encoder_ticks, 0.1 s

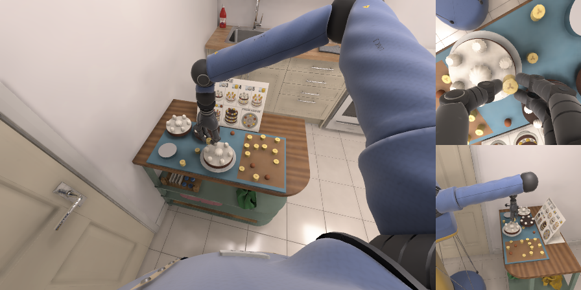R joints 100 22 -117 106 -66 2 134, 703 -49 968, 0 -1 -100, 78 63 -1, 19, tips 0 -21 176, 15 21 178, -15 20 177. Torso joints 824. Base. Head -8 51. Camera 133 -15 1633, 62 -8 -78, -14 -99 0
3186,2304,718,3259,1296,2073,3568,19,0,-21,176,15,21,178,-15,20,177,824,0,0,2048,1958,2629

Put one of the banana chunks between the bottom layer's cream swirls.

3174,2308,717,3257,1305,2063,3561,4,0,-15,174,15,14,176,-15,15,176,824,0,0,2048,1958,2629
